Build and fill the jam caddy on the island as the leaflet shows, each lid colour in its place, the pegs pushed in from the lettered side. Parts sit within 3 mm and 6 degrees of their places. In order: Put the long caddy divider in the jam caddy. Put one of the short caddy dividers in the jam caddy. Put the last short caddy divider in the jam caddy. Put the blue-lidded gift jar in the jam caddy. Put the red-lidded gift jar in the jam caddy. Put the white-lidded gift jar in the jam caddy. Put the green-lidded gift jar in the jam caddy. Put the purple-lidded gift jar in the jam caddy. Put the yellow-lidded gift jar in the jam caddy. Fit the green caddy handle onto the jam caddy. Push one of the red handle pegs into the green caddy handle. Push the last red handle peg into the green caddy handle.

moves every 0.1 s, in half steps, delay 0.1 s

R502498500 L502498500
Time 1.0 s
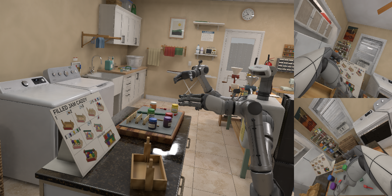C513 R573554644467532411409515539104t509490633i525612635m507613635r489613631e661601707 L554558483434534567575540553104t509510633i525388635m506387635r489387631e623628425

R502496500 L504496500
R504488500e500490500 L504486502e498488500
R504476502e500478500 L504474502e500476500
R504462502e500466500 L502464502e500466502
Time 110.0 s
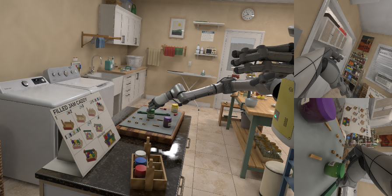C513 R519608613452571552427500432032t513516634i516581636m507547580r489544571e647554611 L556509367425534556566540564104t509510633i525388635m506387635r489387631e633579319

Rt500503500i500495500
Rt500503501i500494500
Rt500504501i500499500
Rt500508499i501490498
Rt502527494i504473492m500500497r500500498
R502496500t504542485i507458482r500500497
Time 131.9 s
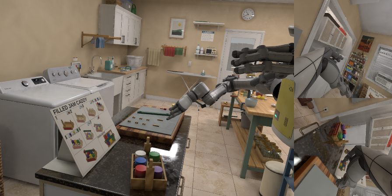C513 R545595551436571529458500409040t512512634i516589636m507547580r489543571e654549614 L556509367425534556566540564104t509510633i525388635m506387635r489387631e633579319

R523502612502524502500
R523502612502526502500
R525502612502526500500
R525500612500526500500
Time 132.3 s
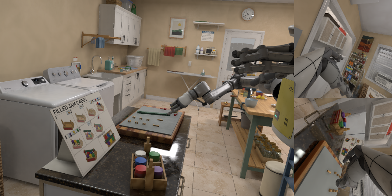C513 R550596575442571540443500418040t512512634i516589636m507547580r489543571e668543616 L556509367425534556566540564104t509510633i525388635m506387635r489387631e633579319

R523500612500524500500
R523500612502524502500
R523500612502526502500
R525502612502526500500
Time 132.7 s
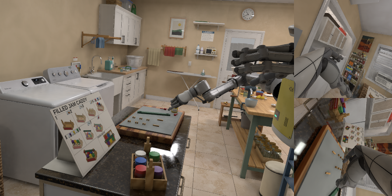C513 R554596599450571549430500429040t512512634i516589636m507547580r489543571e677537617 L556509367425534556566540564104t509510633i525388635m506387635r489387631e633579319

R525500612502524500500
R523500612500524500500
R523500611500526500500
R523502611502526500500
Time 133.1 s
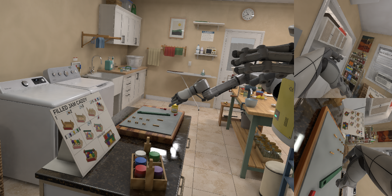C513 R560596625461571558417500444040t512512634i516589636m507547580r489543571e682533616 L556509367425534556566540564104t509510633i525388635m506387635r489387631e633579319

R523500612502526502500
R523500612502524502500
R523502609502524500500
R522506601502524500500
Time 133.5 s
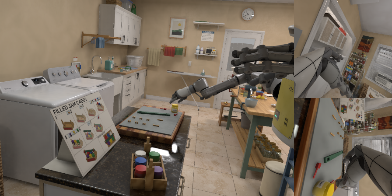C513 R564597646469571564410500457040t512512634i516589636m507547580r489543571e684533616 L556509367425534556566540564104t509510633i525388635m506387635r489387631e633579319

R517512583502520500500
R513516561500514500500
R509518533500508500500
R505516512
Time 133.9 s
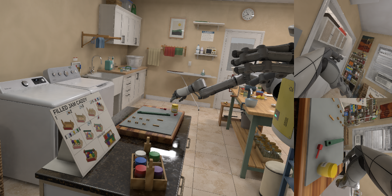C513 R567600660476571566406500466040t512512634i516589636m507547580r489543571e683536616 L556509367425534556566540564104t509510633i525388635m506387635r489387631e633579319

R502508500502502500500
hold
hold
hold
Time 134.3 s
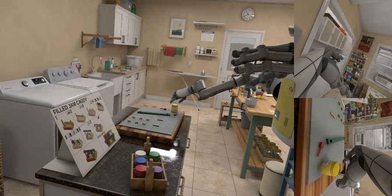C513 R567601660477571567405500467040t512512634i516589636m507547580r489543571e682537616 L556509367425534556566540564104t509510633i525388635m506387635r489387631e633579319

R502498500
Rt500499500i500499500
R502510498t500502500i500495500
R502524498
R502530498i500495500
R502526500t500502500i500495500
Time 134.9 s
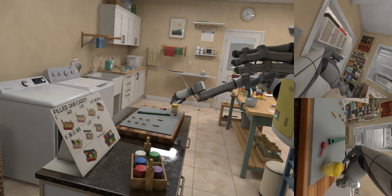C513 R567606660477571567405500467036t513514634i516584636m507547580r489543571e682541616 L556509367425534556566540564104t509510633i525388635m506387635r489387631e633579319

R502514498t500502500i500495500
Ri500494500
Rt500503500i500494500
Rt501503500i500499500
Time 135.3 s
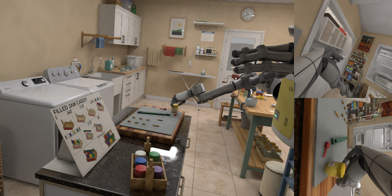C513 R567608660477571567406500467031t513516634i516579636m507547580r489543571e682543616 L556509367425534556566540564104t509510633i525388635m506387635r489387631e633579319

Rt501504500
Rt500506499i500491498
Rt502525495i503473493m500500498r500501498
Rt504541487i506459483m500500496r500500497
Rt505547483i508455479r500500497
Rt505548482i508455478m500500497r500500497
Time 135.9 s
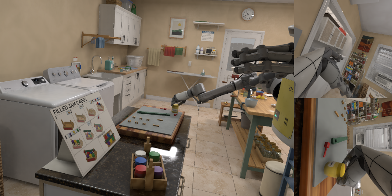C513 R567608660477571567405500467026t513519634i517576635m507547577r489543568e682543616 L556509367425534556566540564104t509510633i525388635m506387635r489387631e633579319

R502490498t505547482m500500497r500500497
R502474496t505546482i508454478m500500497r500500497
R497456482500498502500t504544483m500500497r500501497
R492446456t504543484i508451478m500500497r500501497
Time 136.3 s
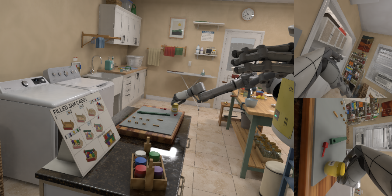C513 R566604659476571567406500467025t514522633i516579635m507547573r489544565e683539616 L556509367425534556566540564104t509510633i525388635m506387635r489387631e633579319

R488448429500496500500t504543484m500500497r500501497
R482460405t504543484m500500497
R477474393500494500500t504543484i507451477m500501497r500501498e490494503
R475486390500494500500t504543484
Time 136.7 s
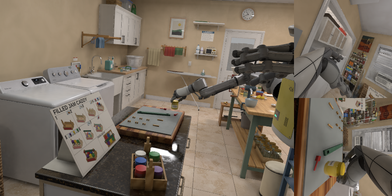C513 R563596641475571566407500464025t514522634i517579635m507548569r489545561e683535616 L556509367425534556566540564104t509510633i525388635m506387635r489387631e633579319

R477488389500494500500t504543484i507451477r500501499
R477488388500494500500t504543484r500501499
R479488387500494500500t504543483
R479490387498494500500t504543483
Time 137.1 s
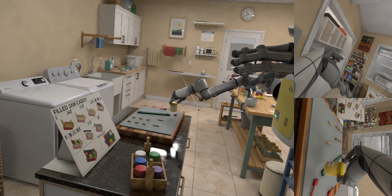C513 R558594619472570565408500461025t514522634i517579635m507548568r489546560e678540616 L556509367425534556566540564104t509510633i525388635m506387635r489387631e633578319

R477488388498494500500t504543483
R475488388500494500500t504543484
R477490388500494500500t504543484
R477490388498494500500t504543484e431546488
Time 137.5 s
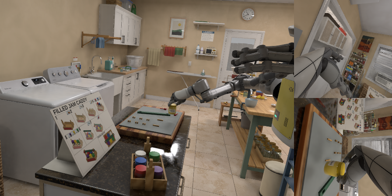C513 R552592596470570564410500457025t514522634i517579635m507548568r489546560e668550615 L556509367425534556566540564104t509510633i525388635m506387635r489387631e633578319

R477488388498494500500t504543484e424544484
R477488389500494500500t504543484e418546479
R479490389500494500500t504543484
R477488389500494500500t504543484
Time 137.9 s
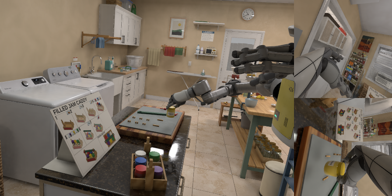C513 R547591573467571563411500454025t514522634i517579635m507548568r489546560e651560611 L556509367425534556566540564104t509510633i525388635m506387635r489387631e633578319

R477488388500494500500t504543484
R477488388498494500500t504543484
R479490389498494500500t504543484
R479488391500494500500t504543484e405526439
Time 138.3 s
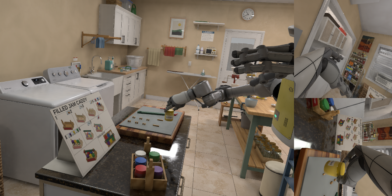C513 R541589547464571561414500450025t514522634i517579635m507548568r489546560e632569601 L556509367425534556566540564104t509510633i525388635m506387635r489387631e633578319

R477488389500494500500t504543484e404520433
R477488389500494500500t504543484e406516427
R477490389498494500500t504543484e413518423
R479490391498494500500t504543484e417510418
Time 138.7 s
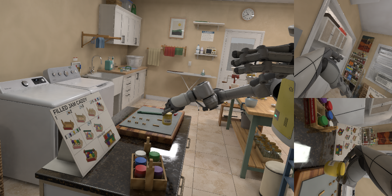C513 R537587527462571559415500447025t514522634i517579635m507548568r489546560e613573587 L556509367425534556566539564104t509510633i525388635m506387635r489387631e633579319

R479488391498494500500t504543484
R479488391500494500500t504543484
R479488391500494500500t504543484
R479488391500494500500t504543484
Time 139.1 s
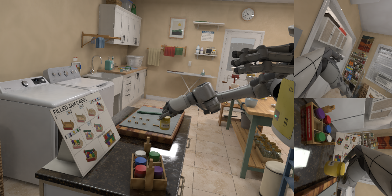C513 R531585504460571558417500444025t514522634i517579635m507548568r489546560e598574568 L556509367425534556566540564104t509510633i525388635m506387635r489387631e633578319

R479488391498494500500t504543484e444490408
R479488389498494502500t504543484e448486408
R479490391498494502500t504543484e456486407
R479494393498494500500t503543484e462488407
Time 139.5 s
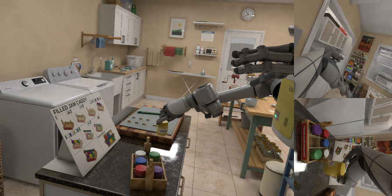C513 R526584481458571557419500441025t514522634i517579635m507548568r489546560e587572549 L556509367425534556566540564104t509510633i525388635m506387635r489387631e633578319

R480506401498494500500t503543484e473492414
R483528413498494500500t503543484e486506427
R487552433498494502500t503543484e497516444
R493570458t503543484e507528467
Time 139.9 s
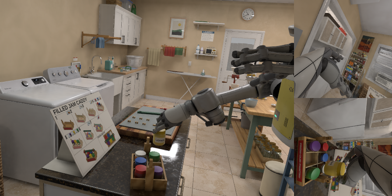C513 R522589462457571555421500438025t514522634i517579635m507548568r489546560e584572533 L556509366425534556566539564104t509510633i525388635m506387635r489387631e633578319

R498578480t503543484e515534485
R502576496t503543484e518534497
R504562502t503543484
R502542504t503543484
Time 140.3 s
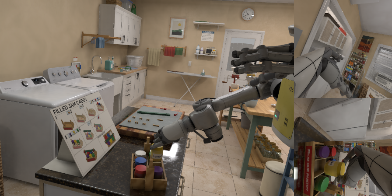C513 R521605459456571554422499438025t514522634i517579635m507548568r489546560e587578532 L556509367425534556566540564104t509510633i525388635m506387635r489387631e633578319

R502524504t503543484
R502508502t503543484
R504500502t503543484
Rt503543484
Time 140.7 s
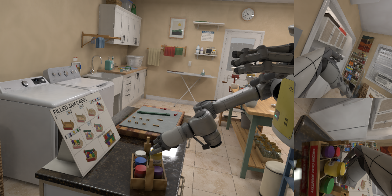C513 R521608459456572554422499437025t514522634i517579635m507548568r489546560e588580532 L556509367425534556566539564104t509510633i525388635m506387635r489387631e633578319

Rt503543484
Rt503543484
Rt503543484
R502504502502500500500t503543484
R502518504t503543484
R504532504t503543484
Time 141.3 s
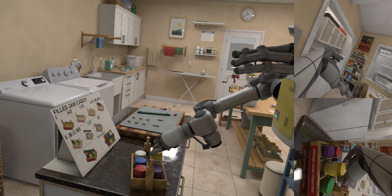C513 R521608460456571555422500437025t514522634i517579635m507548568r489546560e588581532 L556509367425534556566540564104t509510633i525388635m506387635r489387631e633578319

R504542504t503543484
R502542502t503543484
R502534502t503543484
R504522502t503543484
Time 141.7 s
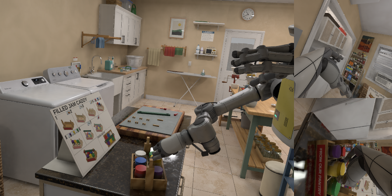C513 R521618460456571555422500438025t514522634i517579635m507548568r489546560e591585532 L556509367425534556566540564104t509510633i525388635m506387635r489387631e633578319

R504508502t503543484
Rt503543484
Rt503543484
Rt503543484
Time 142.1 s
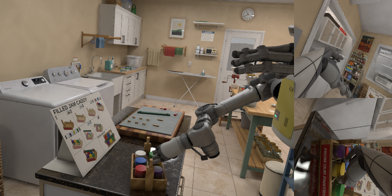C513 R521619460456571555422500437025t514522634i517579635m507548568r489546560e591585532 L556509367425534556566540564104t509510633i525388635m506387635r489387631e633578319

R502498502t501525493i504470491
R502500502t500502500i500497500
Rt500499500i500501500
hold
Rt500501500i500501500
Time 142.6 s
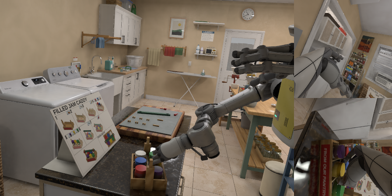C513 R521620460456571555422500437030t513519634i517581635m507548568r489546560e591585532 L556509367425534556566540564104t509510633i525388635m506387635r489387631e633578319

Rt500501500i500501500
Rt500497500i500504500
Rt499493500i500509500m500499505r500498505
Rt499490500i500510500m500498508
Rt499495500i499506500m500498508r500500507
Rt500502500i499500500m500500508r500499508
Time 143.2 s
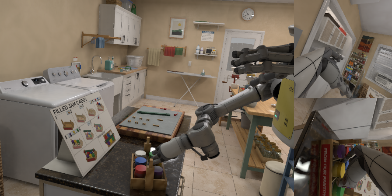C513 R521620460456571555422500437041t512511634i517590636m507547574r489544564e591585532 L556509367425534556566540564104t509510633i525388635m506387635r489387631e633578319

R502488502t501507500i500494500
R502470502i500491500e488484499
R502446502i500495500e482474501
R504424504i500495500e480466502
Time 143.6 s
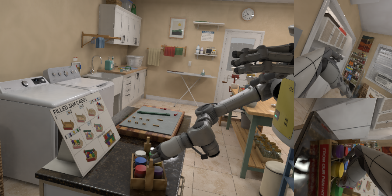C513 R521616460456571555422500437032t513517634i516584636m507547580r489544571e589583532 L556509367425534556566540564104t509510633i525388635m506387635r489387631e633578319

R503410518496506500500i500497500e483468509
R503404538490512503500t500501500e488470521
R503422562482518503500t500503500e499486540
R503448584476524504500t500501500i500498500
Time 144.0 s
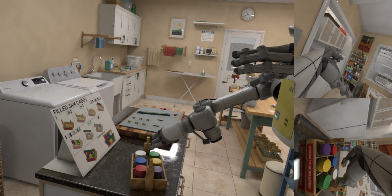C513 R522598465458573553419496441030t513518634i516581636m507547580r489544572e587577538 L556509366425534556566539564104t509510633i525388635m506387635r489387631e633578319

R504478596474528504500t500507500i501492499m500500499r500500499
R504494598474530504500t500501500i500499500m500501500r499500500
R504500596474528504500t500501500i500502500m500501500r499500500
R506500598474528504500t500499500m500500501r500500501e543528561
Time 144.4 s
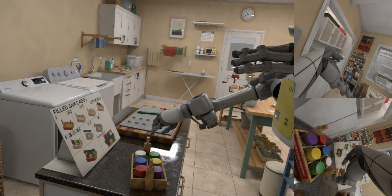C513 R522594483465582546410484460024t514522634i517577635m507547580r489544571e595583550 L556509367425534556566540564104t509510633i525388635m506387635r489387631e633578319

R506500598474528506500r501500500e545524559
R506502598474530506500e547524554
R504504598475530508500e548526548
R506504600477530510500e550526546
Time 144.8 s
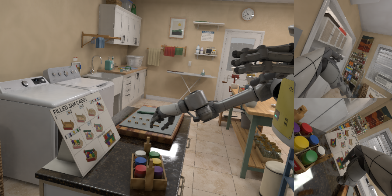C513 R523595503470589535405475482026t514521634i516580635m507547581r490544571e605589562 L556509367425534556566540564104t509510633i525388635m506387635r489387631e633578319

R506504600479530510500e550524542
R506504600479532510500e551522538
R506504600479532510500e551520534
R506506600479532512500e551520534
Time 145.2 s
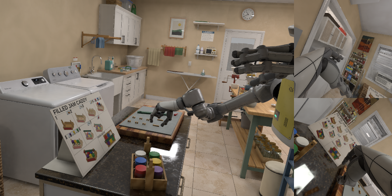C513 R523596523471592527406468508026t514521634i516580635m507547581r490544571e615593571 L556509367425534556566540564104t509510633i525388635m506387635r489387631e633578319

R506506600481532512500
R506506602481532510500
R506506602481532510500
R506506602481532508500e538508521
